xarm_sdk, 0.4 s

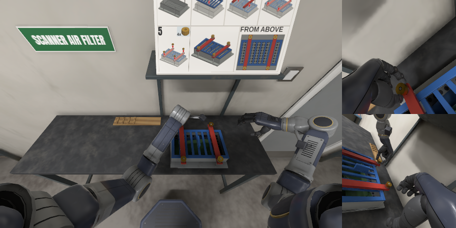R 453 -378 181, 21 31 -93, 53 76 38, 65, tips 15 7 124, 21 86 126, 4 87 125, -12 87 122, -28 89 109. L 545 -63 103, 0 0 -100, -100 9 0, 6, tips 4 -31 125, 27 -60 126, 7 -44 69, -10 -41 62, -22 -40 56. Base. Head 0 49. Camera 111 -2 685, 66 0 -75, 0 -100 0
right.set_servo_cartesian([452.9, -377.7, 181.3, 157.9, -0.3, 145.1])
right.set_gripper_position(572)
right.move_thumb(14.6, 6.9, 124.4)
right.move_index(20.7, 86.2, 125.6)
right.move_middle(4.2, 86.6, 125.2)
right.move_ring(-12.5, 86.8, 121.9)
right.move_little(-27.9, 89.1, 109.3)
left.set_servo_cartesian([545.3, -63.2, 102.7, 179.9, 0.1, -95.2])
left.set_gripper_position(54)
left.move_thumb(4.1, -31.1, 124.8)
left.move_index(26.5, -60.1, 125.9)
left.move_middle(6.6, -44.2, 68.5)
left.move_ring(-10.1, -40.9, 62.4)
left.move_little(-21.7, -40.1, 56.1)
base.move(0.0, 0.0, 0.0)
head.move(0.1, 48.7)

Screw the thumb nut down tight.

right.set_servo_cartesian([453.2, -377.7, 181.2, 157.9, -0.4, 145.1])
right.set_gripper_position(570)
right.move_thumb(14.5, 6.4, 124.3)
right.move_index(20.7, 85.9, 125.6)
right.move_middle(4.3, 86.6, 125.1)
right.move_ring(-12.5, 86.6, 121.8)
right.move_little(-27.9, 89.5, 109.0)
left.set_servo_cartesian([545.6, -63.4, 102.1, 179.9, 0.1, -95.2])
left.set_gripper_position(56)
left.move_thumb(-1.5, -30.4, 124.4)
left.move_index(31.2, -61.1, 125.6)
left.move_middle(6.5, -44.4, 67.9)
left.move_ring(-10.2, -41.3, 62.0)
left.move_little(-21.4, -40.2, 56.1)
base.move(-0.1, -0.1, 0.0)
